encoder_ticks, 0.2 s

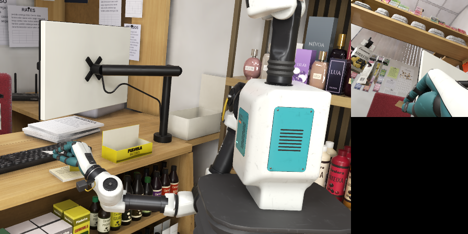R joints 12 1 82 -125 -43 132, 587 -264 113, 87 -46 -19, 4 -32 95, 0, tips 14 40 126, 16 52 126, 7 43 70, -10 41 63, -21 39 57. Torso joints 368. Camera 339 889 526, -10 -97 -23, -99 8 8
2179,2057,2979,631,1555,3555,0,14,40,126,16,52,126,7,43,70,-10,41,63,-21,39,57,368

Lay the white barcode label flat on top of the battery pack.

2169,2098,3019,681,1543,3465,0,15,47,124,18,45,124,7,43,70,-10,41,63,-21,39,57,368
